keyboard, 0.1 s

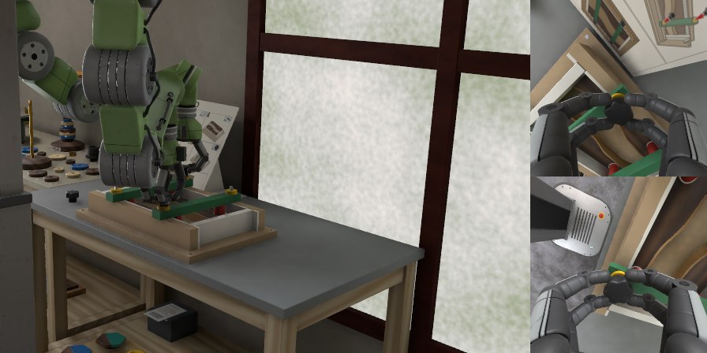R -210 451 1518, 0 100 -1, 33 1 94, 16, tips 18 -17 129, 18 15 129, -18 17 129, -18 -16 129. L -196 448 1797, 0 100 0, 100 0 7, 15, tips 19 14 128, 18 -17 129, -18 -13 129, -18 17 129. Base. Camera 1333, 1 24 97, 100 -4 0

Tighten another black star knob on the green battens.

R> r9 z5 thumb 0 -2 0 index 0 2 0 L> r10 z5 thumb 0 1 0 index 0 -1 0 middle 0 -1 0
